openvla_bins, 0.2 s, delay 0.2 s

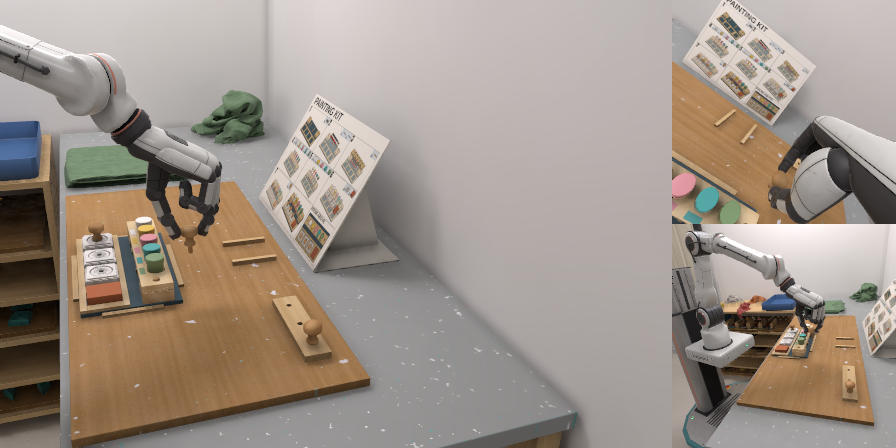R -252 5 1133, -2 92 40, 94 -12 33, 13, tips 22 41 176, 22 88 178, 10 64 92, -14 60 82, -31 59 74. Base. Camera 1416, 4 -92 -40

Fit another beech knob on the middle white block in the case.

94 120 142 128 128 128 0 128 128 128 128 128 128 128 128 128 128 128 128 128 128 128 128 128 128
